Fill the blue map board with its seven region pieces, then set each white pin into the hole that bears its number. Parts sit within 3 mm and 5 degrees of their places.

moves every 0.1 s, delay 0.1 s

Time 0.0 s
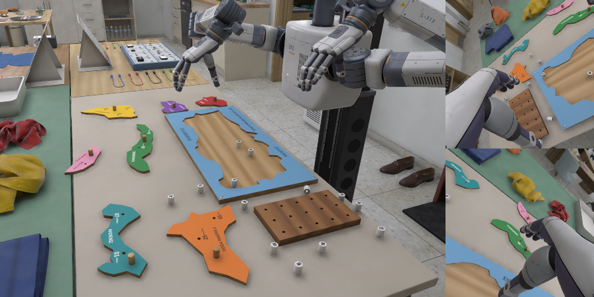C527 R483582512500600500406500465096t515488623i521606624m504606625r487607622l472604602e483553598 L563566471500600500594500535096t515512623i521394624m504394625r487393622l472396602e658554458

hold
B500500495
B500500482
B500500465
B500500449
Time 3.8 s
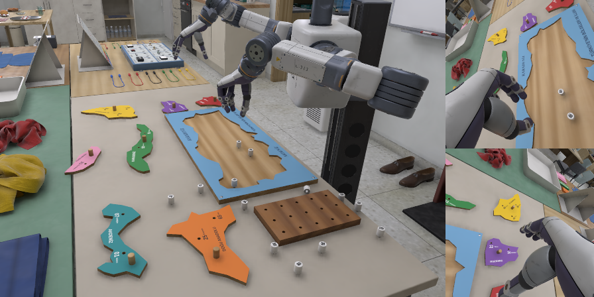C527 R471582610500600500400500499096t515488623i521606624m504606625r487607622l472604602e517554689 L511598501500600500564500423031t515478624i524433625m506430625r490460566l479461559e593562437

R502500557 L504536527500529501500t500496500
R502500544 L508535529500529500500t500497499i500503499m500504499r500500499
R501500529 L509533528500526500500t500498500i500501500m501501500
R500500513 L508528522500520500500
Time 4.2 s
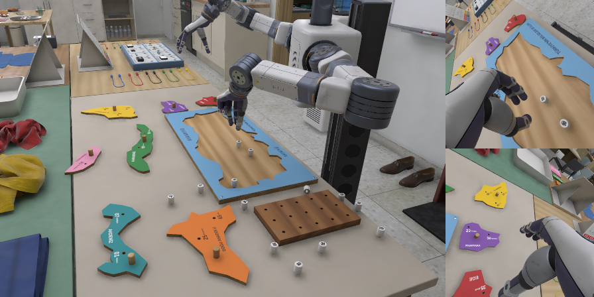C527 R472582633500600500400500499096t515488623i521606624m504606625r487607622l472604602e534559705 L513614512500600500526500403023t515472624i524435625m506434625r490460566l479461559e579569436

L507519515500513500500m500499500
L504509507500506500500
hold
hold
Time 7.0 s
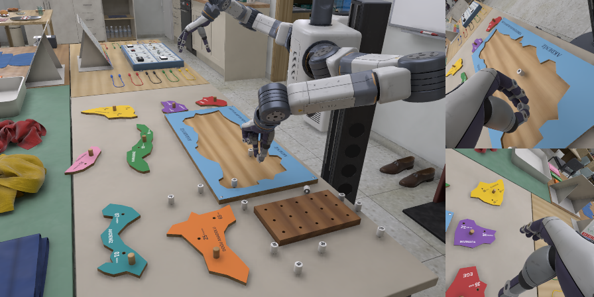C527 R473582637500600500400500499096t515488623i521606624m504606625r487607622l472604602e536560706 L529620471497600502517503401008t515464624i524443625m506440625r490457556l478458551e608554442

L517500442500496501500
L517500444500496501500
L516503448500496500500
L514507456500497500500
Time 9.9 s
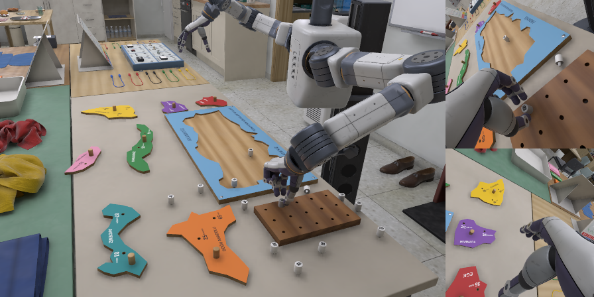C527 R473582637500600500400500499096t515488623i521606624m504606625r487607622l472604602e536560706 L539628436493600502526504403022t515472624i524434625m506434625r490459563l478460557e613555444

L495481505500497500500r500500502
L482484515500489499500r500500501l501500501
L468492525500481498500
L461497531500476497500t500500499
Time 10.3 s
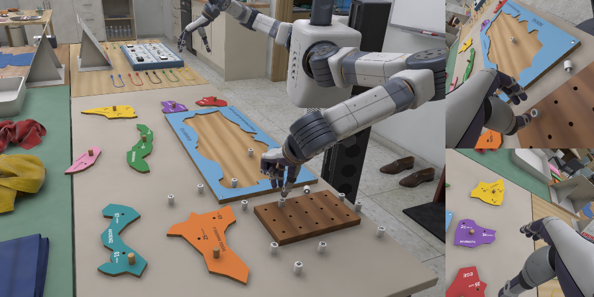C527 R473582637500600500400500499096t515488623i521606624m504606625r487607622l472604602e536560706 L536622439494600501532503405022t515472625i524435625m506434625r490459565l478460559e614554445

L459499532500475497500
L459500533501475498500
L462500531501477498500
L471502524500482499500
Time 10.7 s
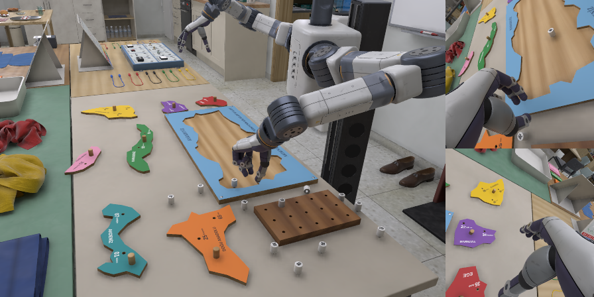C527 R473582637500600500400500499096t515488623i521606624m504606625r487607622l472604602e536560706 L519621453498600500563501423022t515471624i524435625m506434625r490460566l479461560e610552443

L481504516500488500500
L490503507500494500500
L497501502500498500500
L500500500
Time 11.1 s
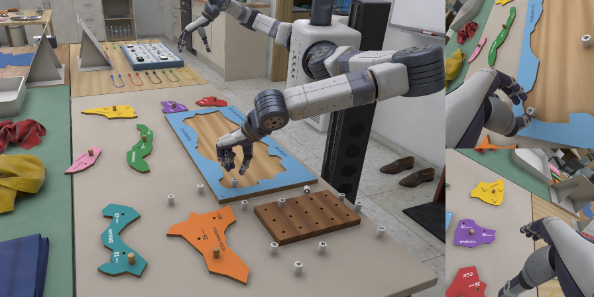C527 R473582637500600500400500499096t515488623i521606624m504606625r487607622l472604602e536560706 L510622460500600500577500436022t515472624i524435625m506434625r490460566l479461560e605551442

hold
L500501500
L500510499
L500519498t500496500i500504500m500504500
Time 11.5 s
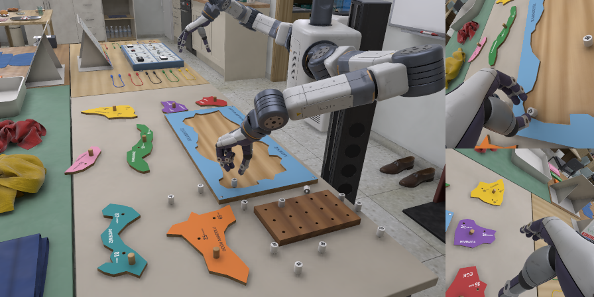C527 R473582637500600500400500499096t515488623i521606624m504606625r487607622l472604602e536560706 L510622460500600500577500437022t515472624i524435625m506434625r490460566l479461560e605551442

L500522498
L500518499499500501500m500504500
L500510500t500497500i500504500m500504500
L500503501500500500500t500497500m500504500
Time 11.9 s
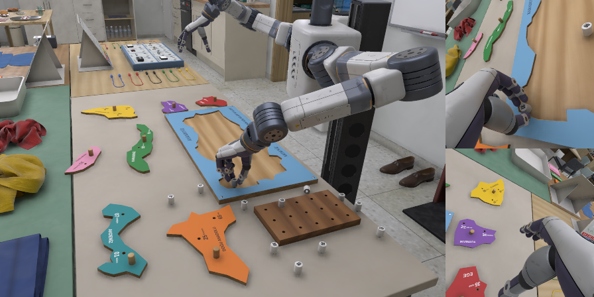C527 R473582637500600500400500499096t515488623i521606624m504606625r487607622l472604602e536560706 L510631460500600500577500437015t515468624i524439625m506438625r490460566l479461560e603553441

hold
Li499500499m500501499
Lt501493498i499502499m500502499r500500497l500500498
Lt501488496i499504498m500504498
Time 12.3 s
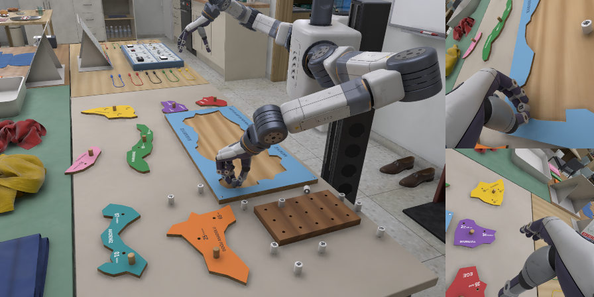C527 R473582637500600500400500499096t515488623i521606624m504606625r487607622l472604602e536560706 L510631460500600500577500437011t515467624i524441625m506441625r490460566l479461560e603553441

L500498500t501489496r500500497l501500497
L500487500i499506499m500506498r500500497l501500497
L502475497r500500497
L510472485r500500497l500500498
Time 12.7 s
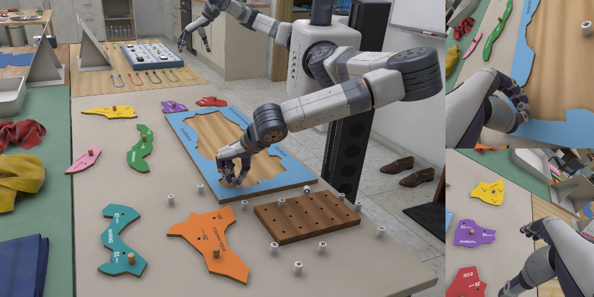C527 R473582637500600500400500499096t515488623i521606624m504606625r487607622l472604602e536560706 L510629460500600500577500437009t515464623i524441625m507441625r490460563l479461556e603552441

L520477471r500500497l500500498
L528488460501500499500
L531497454r500499497l500499498
L530503456
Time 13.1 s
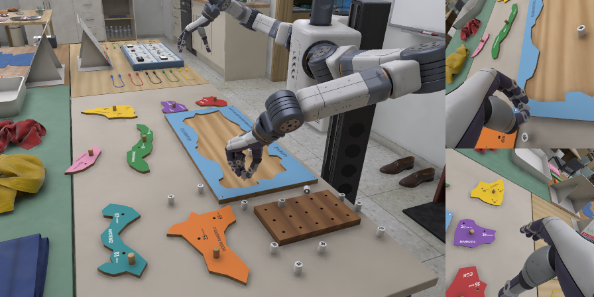C527 R473582637500600500400500499096t515488623i521606624m504606625r487607622l472604602e536560706 L516620451500600500577500437009t515465623i523442625m507441625r490460559l479460554e611550444

L526506462500500499500
L516513477r499499499l500499498
L506518491
L500514498500500499500
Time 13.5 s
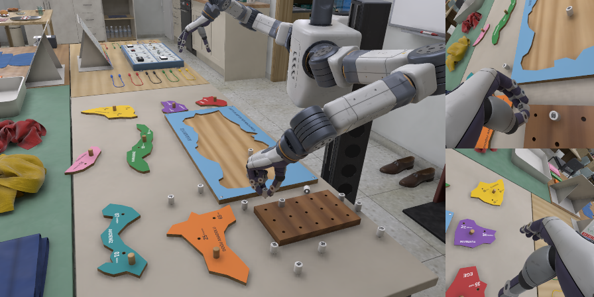C527 R473582637500600500400500499096t515488623i521606624m504606625r487607622l472604602e536560706 L528623433501600501577500437009t515465623i523442625m507441625r490459557l479459552e615551446

L500505500t500490497r500498499
hold
hold
L500504500501500501500
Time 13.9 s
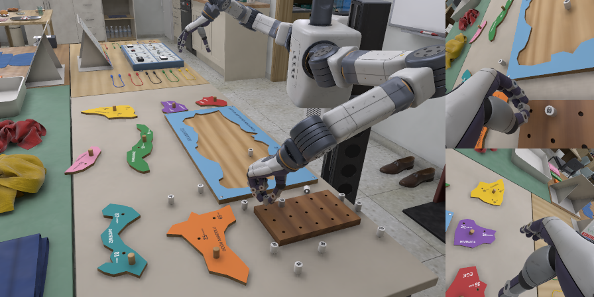C527 R473582637500600500400500499096t515488623i521606624m504606625r487607622l472604602e536560706 L528626432501600501577499437009t515465623i523442625m507441625r490457556l478459551e614552445

L501509499502500502500
L501511499
L500510499
L500506500
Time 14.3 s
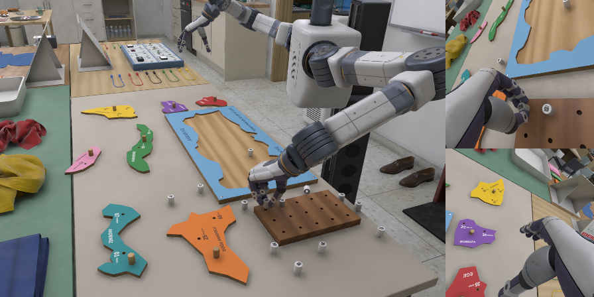C527 R473582637500600500400500499096t515488623i521606624m504606625r487607622l472604602e536560706 L529629432500600503577502437009t515465623i523442625m507441625r490457556l478459551e614554445

hold
hold
L500500500
Lt501493498i500503499m499504498
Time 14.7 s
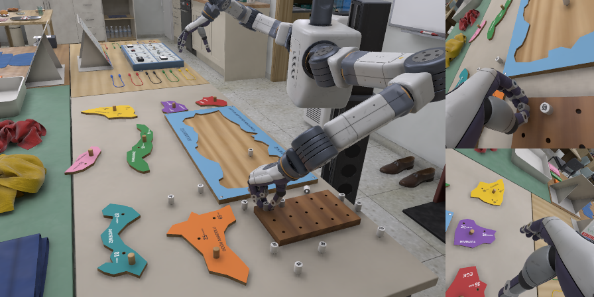C527 R473582637500600500400500499096t515488623i521606624m504606625r487607622l472604602e536560706 L529631432500600503577502437009t515465623i523442625m507441625r490457556l478459551e614554444

Lt500498499i500501499m500501499
L500499500t500501500i500499500m500499500
L500498500t500503500i500497500m501497500
L500498500t500505500i500495500m500495500
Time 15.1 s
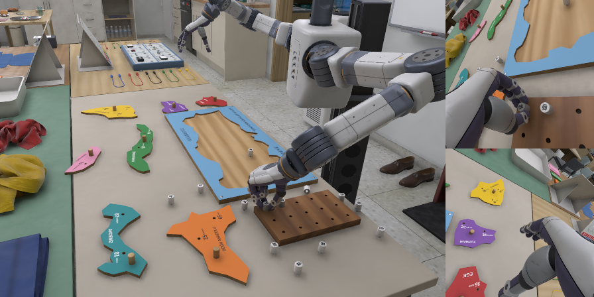C527 R473582637500600500400500499096t515488623i521606624m504606625r487607622l472604602e536560706 L529631432500600503577502437010t515466623i524441625m507441625r490457556l478459551e614554444

L500494500t500504500
L500491500t500502500i500496500m500496500r500501502l500501501
L500493500t500501500i500497500r500500504l500502505
Lr500501503
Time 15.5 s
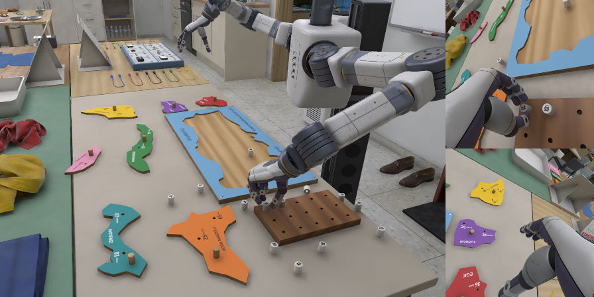C527 R473582637500600500400500499096t515488623i521606624m504606625r487607622l472604602e536560706 L529628432500600503577502437019t515470623i524437625m507436625r490457556l478459551e614554445

Lt500501501r500502506
L500500500t500502501r500502505
L500498501i500499500m499500500r500501506l501500504
L500488504500501500500t501500500i500500501r500500502e501493502
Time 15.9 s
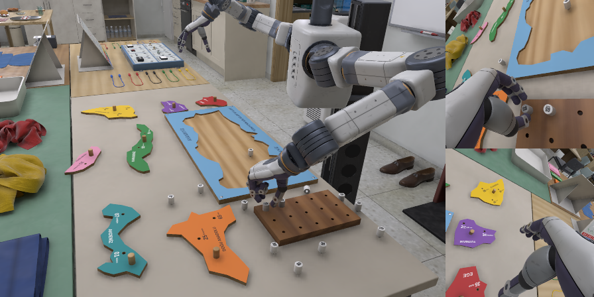C527 R473582637500600500400500499096t515488623i521606624m504606625r487607622l472604602e536560706 L529628432500600503577502437022t515471624i524435625m507434625r490460563l478461556e615553445

L499480511500504500500r500500502
L497484531500510500500i500501500
L496493550499516500500
L496498558499520500500
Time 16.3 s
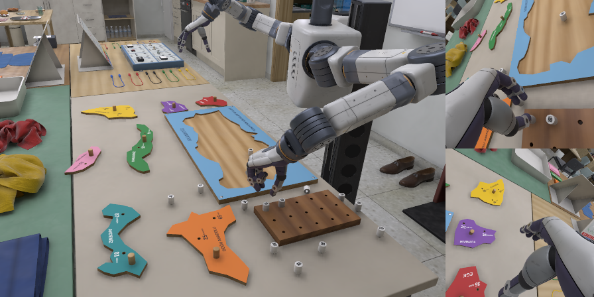C527 R473582637500600500400500499096t515488623i521606624m504606625r487607622l472604602e536560706 L528622439500600503572502431022t515472624i524434626m506434625r490460566l479461559e616551446

L495500560500520500500
L495501560500520500500
L495500560500520500500
L495500559500520500500
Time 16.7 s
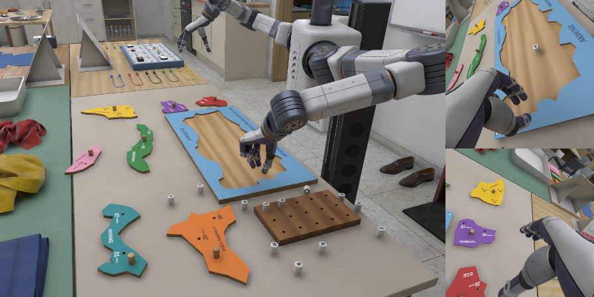C527 R473582637500600500400500499096t515488623i521606624m504606625r487607622l472604602e536560706 L527621465500600501549500413022t515472624i524435625m506434625r490460566l479461559e613551445

L495500560500520500500
L495500560500520500500
L496500556500519501500
L497502544501515501500
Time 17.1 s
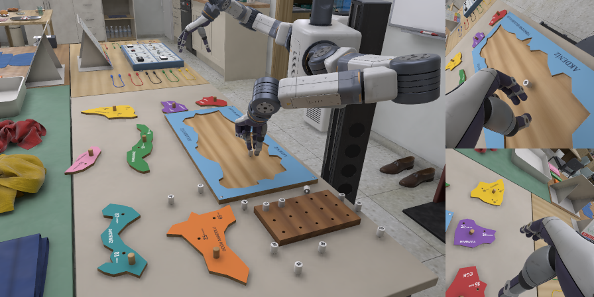C527 R473582637500600500400500499096t515488623i521606624m504606625r487607622l472604602e536560706 L525621490501600499521499402022t515472624i524435625m506434625r490460566l479461559e601556440

L497503530501510500500
L498502514
L500501505
hold
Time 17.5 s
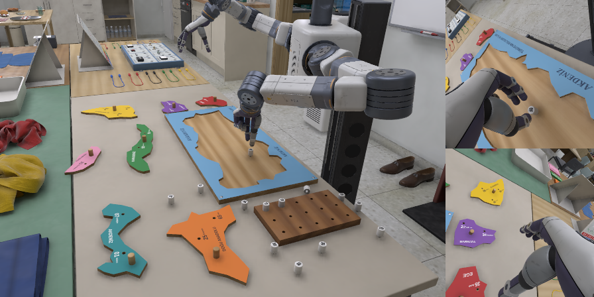C527 R473582637500600500400500499096t515488623i521606624m504606625r487607622l472604602e536560706 L524622504500600500505500400022t515472624i524435625m506434625r490460566l479461559e590563437

hold
L500510499
L500520498500501500500t500496500i500504500m500504500
L500522499
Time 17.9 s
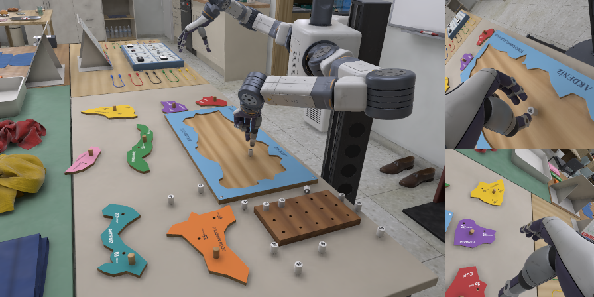C527 R473582637500600500400500499096t515488623i521606624m504606625r487607622l472604602e536560706 L524624504500600500505500400022t515472624i524435625m506434625r490460566l479461559e590562437

L500518500t500496500i500505500m500504500
L500510500t500496500i500504500m500504500
Lt499500500i499500500m501500500
Lt500496499i500502499m500502499r500500499
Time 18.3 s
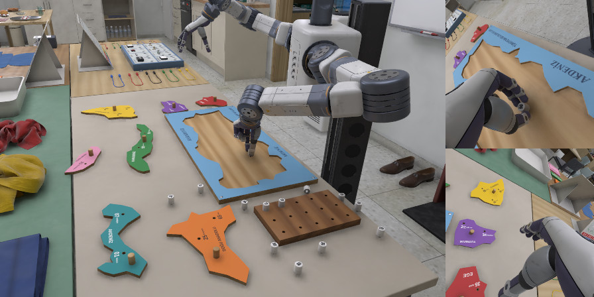C527 R473582637500600500400500499096t515488623i521606624m504606625r487607622l472604602e536560706 L524631504500600500504500400013t516467624i524440625m506439625r490460566l479461559e588563437

Lt501491497i499504498m500504498r500500497l500500498
Lt501488496i499506498m500506498
Lr500500497l501500497
L500498500r500500497
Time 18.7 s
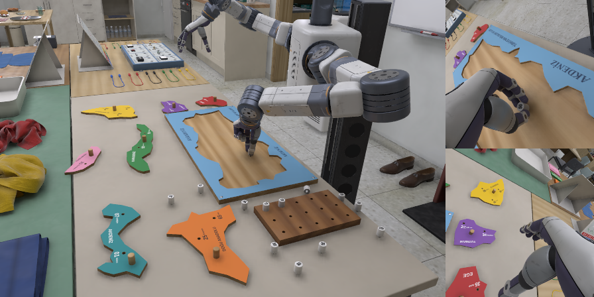C527 R473582637500600500400500499096t515488623i521606624m504606625r487607622l472604602e536560706 L524631504500600500504500400009t516464623i523441625m506440624r490460564l479461558e588563437

L500487500l501499498
L501476497r500500497l500500498
L506473485m499505498l500500498
L512477471r500500497l500500498
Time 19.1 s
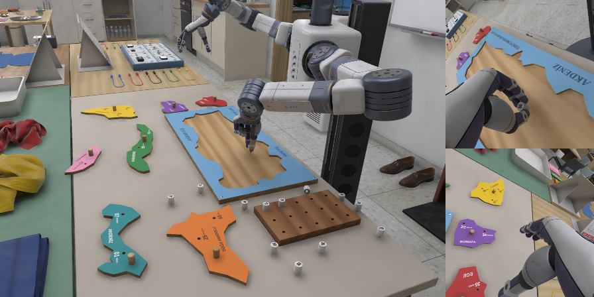C527 R473582637500600500400500499096t515488623i521606624m504606625r487607622l472604602e536560706 L524626503500600500504500400009t516464623i523441625m507440625r490460561l479460555e590562437

L518487457
L521496449500500501500r500499498l500499498
L522500446
L522500446e529492512
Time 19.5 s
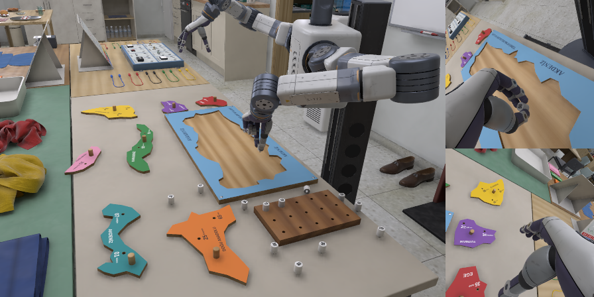C527 R473582637500600500400500499096t515488623i521606624m504606625r487607622l472604602e536560706 L531620487499600500504500400008t516464623i523441625m506440625r490460558l479460553e605554441

L522500446500500500500t500491498r499499499l500499499e524494511
L522501446e518494509
L522501446500500500500
L521501446500500501500i500506499m500506498r500499499
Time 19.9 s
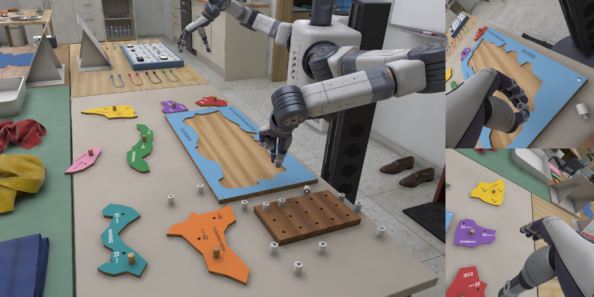C527 R473582637500600500400500499096t515488623i521606624m504606625r487607622l472604602e536560706 L540620463498600501505501400008t515464624i523441625m506440625r490458557l478459552e616550446

L519504451
L516508460
L509514476t500489496r500499499
L503518491t500490497
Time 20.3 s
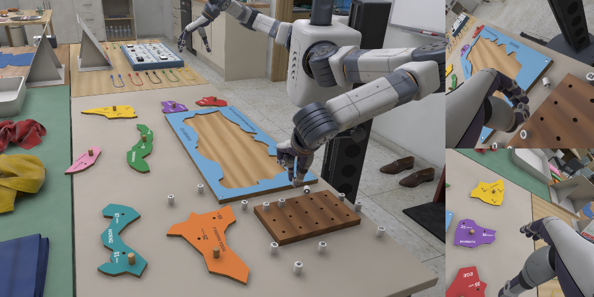C527 R473582637500600500400500499096t515488623i521606624m504606625r487607622l472604602e536560706 L548621442496600502505502400008t515464624i524442625m506441625r490458556l478459551e618550447

L500513498t500491497
L500505500
Lt500492498m500505498
Li499504499
